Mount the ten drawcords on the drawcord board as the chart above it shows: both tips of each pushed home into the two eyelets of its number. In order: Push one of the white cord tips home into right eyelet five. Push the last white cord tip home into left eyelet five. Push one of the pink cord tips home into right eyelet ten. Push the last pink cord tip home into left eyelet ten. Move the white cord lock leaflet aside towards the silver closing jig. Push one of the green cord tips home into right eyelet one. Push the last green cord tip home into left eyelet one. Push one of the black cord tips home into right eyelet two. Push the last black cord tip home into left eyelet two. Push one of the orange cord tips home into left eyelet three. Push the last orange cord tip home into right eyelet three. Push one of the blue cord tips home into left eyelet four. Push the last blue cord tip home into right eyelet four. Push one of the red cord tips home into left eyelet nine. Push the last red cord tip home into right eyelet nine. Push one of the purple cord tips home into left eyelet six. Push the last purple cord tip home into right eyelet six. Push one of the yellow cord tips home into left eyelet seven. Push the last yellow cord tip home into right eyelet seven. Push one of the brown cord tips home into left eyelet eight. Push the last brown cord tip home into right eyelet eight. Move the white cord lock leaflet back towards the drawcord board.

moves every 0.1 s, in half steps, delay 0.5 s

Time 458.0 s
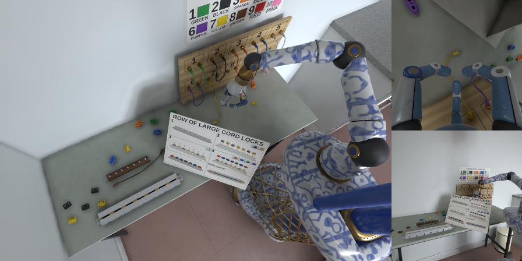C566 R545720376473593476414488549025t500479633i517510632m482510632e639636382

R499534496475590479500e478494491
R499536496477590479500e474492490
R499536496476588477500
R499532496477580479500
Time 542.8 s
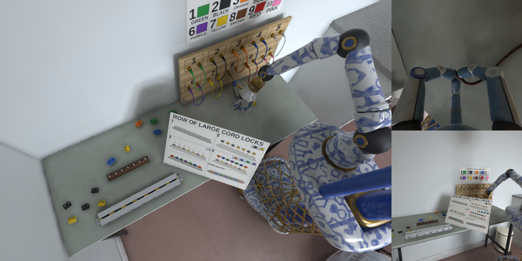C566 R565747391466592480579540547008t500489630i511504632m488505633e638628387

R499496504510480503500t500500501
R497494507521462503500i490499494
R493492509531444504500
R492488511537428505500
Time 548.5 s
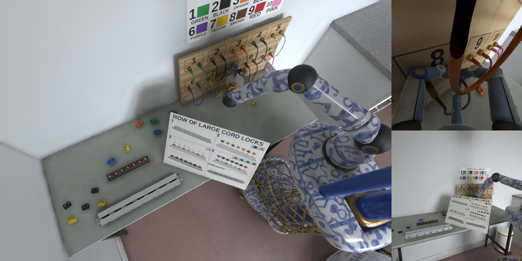C566 R564723433527529592589530465008t500489631i511506632m489506632e594641358

Rt500498500i501501500m499501500
Rt500497500i502501500m498501500
R502498500500494502500t500496500i502501500m498501500
R504500499501486504500t500494501i505503500m496503500
R504500497503476506500t500494502m496503500
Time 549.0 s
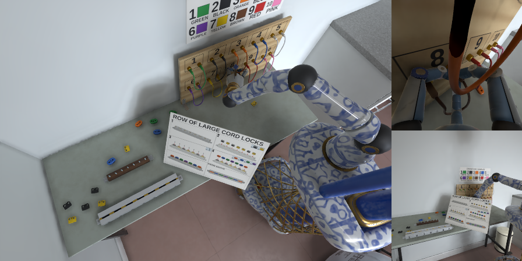C566 R564723433527529592589530465007t500491629i511506632m488506632e594640357

R506502497507470505500t500495502i503502500
R506502497509468505500t500497502m499501500
R506504497509468505500
R506504497513468506500
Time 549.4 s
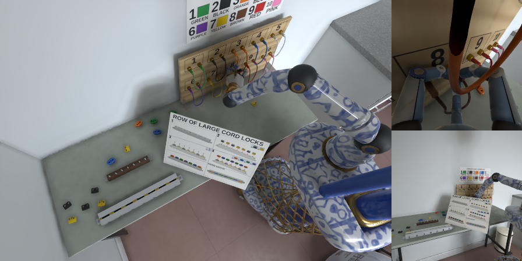C566 R564723433523529593589531468013t500487630i513507632m486507632e595638357

R506504497515470506500
R504504497513476504500
R504504497508484503500
R502502498506492501500
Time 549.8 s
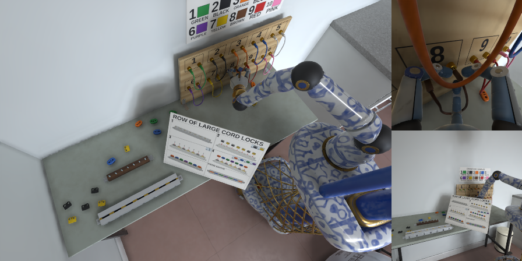C566 R565724433502525597593536489022t500482632i516509632m483510632e596634356

hold
hold
Rt500503500i498499500m502499500
Rt500505500i496498500m504498500
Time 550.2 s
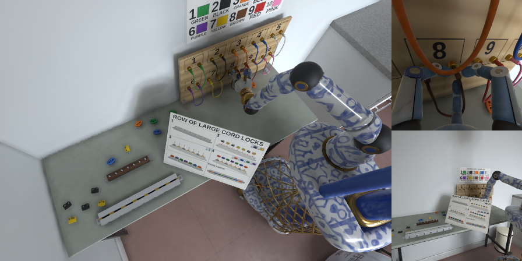C566 R565724432483516597592539510022t500481632i516509632m483510632e595636356

Rt500505500
Rt500504500i496498500m504498500
Rt500504500i496498500m504498500
Rt500504500i496498500m504498500
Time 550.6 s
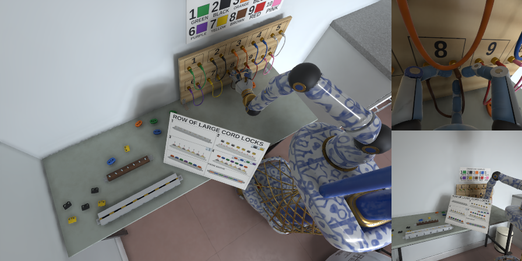C566 R566724432481514597591539512022t500482633i516509632m483510632e595637356

Rt500504500i498499500m504497500
Rt500502499i496497498m503498498
Rt500508494i488493491m511493491
Rt500513490i482489485m517490485
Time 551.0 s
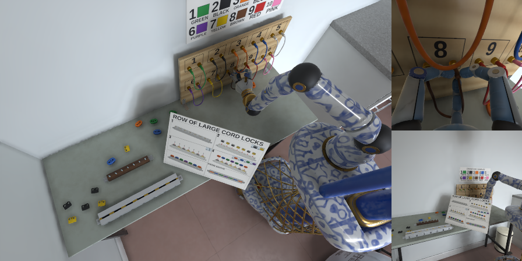C566 R566724432481514597591539512011t500487633i512507633m488507632e595637356

R502500502t500511492i486491488m514492489
Rt500512491i485491487m515492488
Rt500514490i483490486m517491487
Rt500515488i481489483m518490484
hold
